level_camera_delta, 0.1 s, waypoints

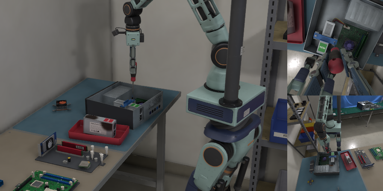R -51 689 1995, -1 100 0, -7 0 100, 29. Base. Camera 945, 0 38 92, 100 0 0

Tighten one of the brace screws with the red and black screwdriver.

R501504500500550499491 B500500500
